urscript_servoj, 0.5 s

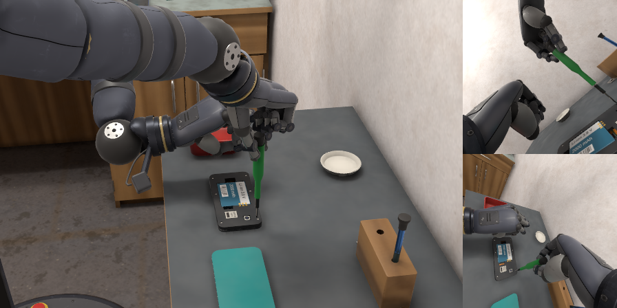R joints 69 53 -101 105 67 -27 -2, 494 -154 1023, 8 0 -100, 51 86 4, 1, tips 14 38 124, 15 62 125, 7 45 62, -10 43 56, -21 40 52. L joints 21 -2 -84 60 -76 -89 106, 490 -36 961, 83 26 -49, -51 2 -86, 0, tips 21 -44 81, 17 -48 124, 6 -44 74, -10 -40 66, -23 -38 60. Torso joints 920. Base. Camera 509 -868 1489, -6 83 -56, 100 7 -1
servoj([1.2127, 0.9309, -1.7708, 1.8264, 1.1682, -0.4761, -0.0346]) # right
rq_move(253) # right
set_thumb([0.014, 0.038, 0.124]) # right
set_index([0.015, 0.062, 0.125]) # right
set_middle([0.007, 0.045, 0.062]) # right
set_ring([-0.010, 0.043, 0.056]) # right
set_little([-0.021, 0.040, 0.052]) # right
servoj([0.3602, -0.0352, -1.4649, 1.0466, -1.3283, -1.5463, 1.8480]) # left
rq_move(255) # left
set_thumb([0.021, -0.044, 0.081]) # left
set_index([0.017, -0.048, 0.124]) # left
set_middle([0.006, -0.044, 0.074]) # left
set_ring([-0.010, -0.040, 0.066]) # left
set_little([-0.023, -0.038, 0.060]) # left
set_torso([0.920])
set_base([0.000, 0.000, 0.0000])

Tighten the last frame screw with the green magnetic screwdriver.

servoj([1.2237, 0.8562, -1.7249, 1.6006, 1.9619, -0.6839, -1.1533]) # right
rq_move(255) # right
set_thumb([0.017, 0.056, 0.117]) # right
set_index([0.018, 0.043, 0.118]) # right
set_middle([0.007, 0.044, 0.063]) # right
set_ring([-0.010, 0.042, 0.057]) # right
set_little([-0.020, 0.040, 0.053]) # right
servoj([0.3601, -0.0361, -1.4651, 1.0436, -1.3284, -1.5459, 1.8501]) # left
set_index([0.017, -0.048, 0.125]) # left
set_middle([0.006, -0.044, 0.075]) # left
set_base([0.000, 0.000, -0.0003])
